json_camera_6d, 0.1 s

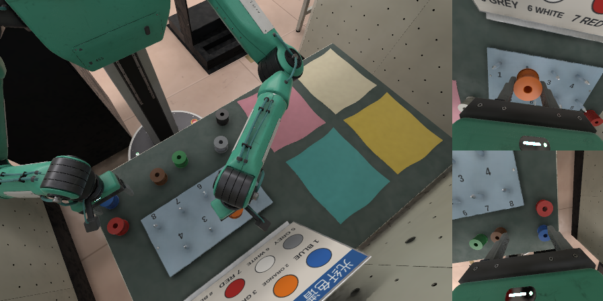R -315 143 662, 3 42 91, -83 51 -22, 85. L 22 165 678, 2 42 91, -83 52 -22, 51. Base. Camera 1610, -2 -42 -91
{"right": {"position": [-0.315, 0.143, 0.662], "rotation": [0.558, 0.745, -0.366, -0.830, 0.515, -0.216], "gripper": 0.085}, "left": {"position": [0.022, 0.165, 0.678], "rotation": [0.562, 0.745, -0.359, -0.827, 0.516, -0.223], "gripper": 0.051}, "base": [0.000, 0.000, 0.000]}

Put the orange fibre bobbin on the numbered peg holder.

{"right": {"position": [-0.315, 0.144, 0.662], "rotation": [0.557, 0.745, -0.366, -0.830, 0.514, -0.217], "gripper": 0.085}, "left": {"position": [0.022, 0.166, 0.682], "rotation": [0.563, 0.744, -0.360, -0.826, 0.517, -0.222], "gripper": 0.047}, "base": [0.000, 0.000, 0.000]}
